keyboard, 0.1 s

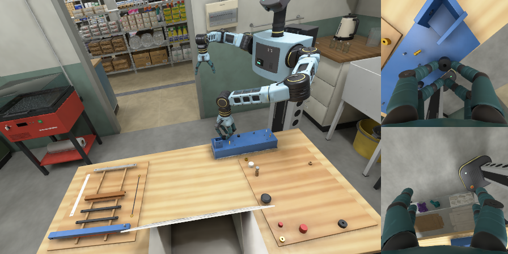R 32 531 1366, 0 100 0, 99 0 -12, 112, tips 19 -66 131, 19 66 131, -19 66 131, -19 -66 131. L 98 688 818, 0 100 0, -78 0 63, 19, tips 19 18 131, 19 -17 131, -19 -8 127, -19 7 127. Base. Camera 770, -9 60 80, 99 14 0

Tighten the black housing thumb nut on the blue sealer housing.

L> d1 s4 e11 x14 index 0 -2 0 middle 0 -2 0 ring 0 2 0
